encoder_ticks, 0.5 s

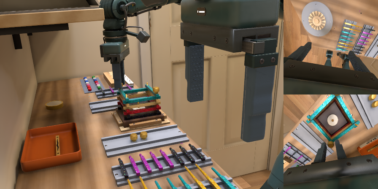R joints 94 45 -102 76 -85 82 -124, 550 -305 99, 0 0 -100, 44 90 0, 27. L joints 111 36 -110 81 -72 86 -138, 532 207 201, 0 0 -100, 0 -100 0, 110. Torso joints 365. Base. Camera 695 470 322, -25 -91 -32, -96 28 -6
3121,2563,885,2912,1081,2980,641,27,3315,2453,800,2975,1229,3026,481,110,365,0,0,2048

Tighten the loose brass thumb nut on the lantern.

3120,2562,883,2910,1083,2978,259,11,3314,2453,799,2976,1228,3024,482,110,367,0,0,2048
